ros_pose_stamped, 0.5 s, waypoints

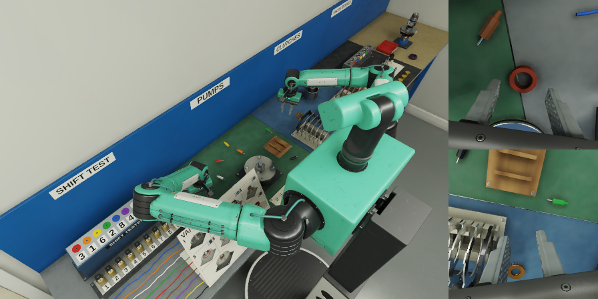R 557 -437 200, 0 0 -100, 92 40 0, 32. L 548 178 56, 0 1 -100, 30 95 1, 56. Base. Camera -68 572 1273, 47 -42 -77, -69 -73 -2
right_pose: {position: {x: 0.5574, y: -0.4372, z: 0.1998}, orientation: {x: -0.548, y: -0.837, z: -0.001, w: 0.001}}
right_gripper: {position: 0.0317}
left_pose: {position: {x: 0.5483, y: 0.1780, z: 0.0559}, orientation: {x: -0.153, y: -0.988, z: -0.004, w: 0.000}}
left_gripper: {position: 0.0558}
base: {forward: 0.0000, left: 0.0000, turn_left: 0.000}

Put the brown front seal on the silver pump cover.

right_pose: {position: {x: 0.5577, y: -0.4374, z: 0.1996}, orientation: {x: -0.548, y: -0.837, z: -0.001, w: 0.002}}
left_pose: {position: {x: 0.5507, y: 0.1772, z: 0.0167}, orientation: {x: -0.153, y: -0.988, z: -0.005, w: 0.001}}
base: {forward: 0.0000, left: -0.0002, turn_left: 0.000}
